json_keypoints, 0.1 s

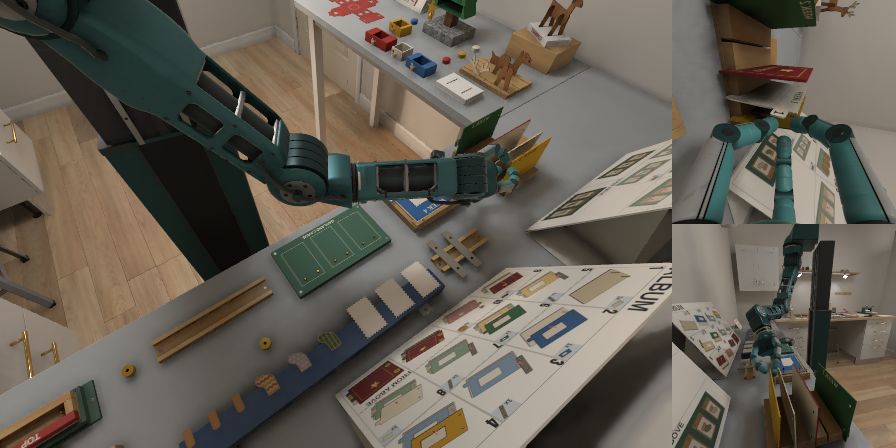R 175 637 96, -20 94 -26, 39 32 86, 16, tips 0 -17 153, 15 8 153, -14 8 152. Base. Camera 507 119 607, -53 21 -82, 37 93 -1
{"arm": {"points": [199.3, 523.4, 127.3, 168.2, 630.8, 80.0, 182.4, 642.5, 111.4], "thumb": [0.0, -16.8, 152.6], "index": [14.5, 8.4, 152.7], "middle": [-13.8, 8.0, 152.4]}, "base": [0.0, 0.0, 0.000]}

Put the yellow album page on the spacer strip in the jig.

{"arm": {"points": [196.4, 536.2, 123.7, 165.3, 643.4, 75.9, 179.7, 655.4, 107.7], "index": [14.8, 8.6, 152.9], "middle": [-13.9, 8.6, 152.5]}, "base": [-0.1, 0.0, 0.000]}
